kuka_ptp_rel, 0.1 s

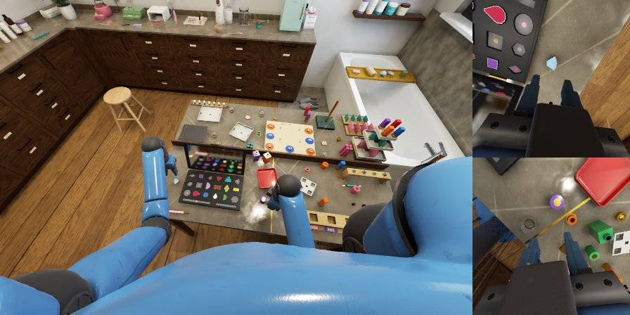R joints 0 -23 135 0 -108 -46, 299 -215 132, 8 0 -100, 72 -69 6, 42. L joints 2 19 86 0 -105 168, 546 234 103, 0 0 -100, 16 99 0, 38. Torso joints 802. Base. Camera 98 -13 864, 53 -10 -84, -18 -98 0

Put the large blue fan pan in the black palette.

R: PTP_REL {A1 0.06, A2 -0.04, A3 0.04, A4 0.02, A5 0.01, A6 -0.05}
L: PTP_REL {A1 -0.06, A2 -0.21, A3 -0.38, A4 -0.01, A5 0.60, A6 0.06}
